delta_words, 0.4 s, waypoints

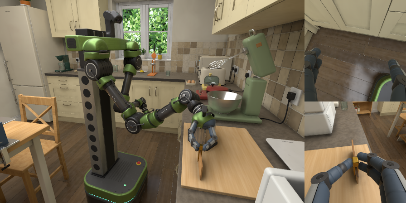R 176 334 484, -28 48 -83, -96 -5 29, 7, tips 0 -12 145, 12 12 146, -12 12 147. L 19 708 1445, 56 81 19, 0 23 -97, 126, tips 0 75 145, 12 -74 147, -12 -74 147. Base. Camera 1307, 0 33 95, 100 -1 0

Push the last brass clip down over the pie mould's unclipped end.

R right 11 up 73 away 22 tipaway 0 close 7t500509496i500494498m500490497 L right 0 tipaway 0 B500499500
